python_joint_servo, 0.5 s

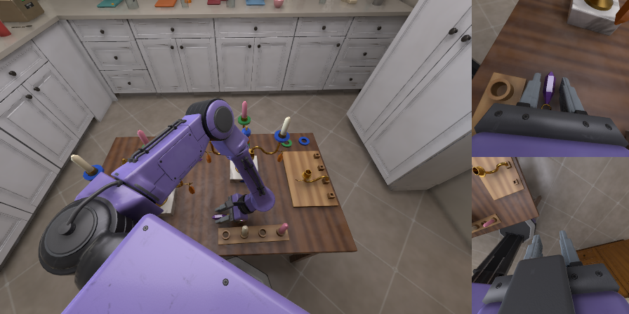R joints 101 60 101 87 -27 -145 63, 523 -359 407, 0 0 -100, 39 -92 0, 35. L joints 95 1 29 98 -38 -86 45, 285 202 22, -43 62 -66, 82 57 0, 37. Torso joints 759. Base. Head 29 54. Camera 115 35 745, 51 28 -81, 48 -88 0
right.servo_j([1.766, 1.047, 1.766, 1.522, -0.480, -2.527, 1.104])
right.gripper.move(0.035)
left.servo_j([1.656, 0.019, 0.508, 1.705, -0.658, -1.504, 0.777])
left.gripper.move(0.037)
torso.move(0.759)
base.move(0.000, 0.000, 0.000)
head.move(0.498, 0.948)

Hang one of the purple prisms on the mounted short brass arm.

left.servo_j([1.653, 0.017, 0.507, 1.701, -0.662, -1.500, 0.776])
left.gripper.move(0.000)
head.move(0.497, 0.948)
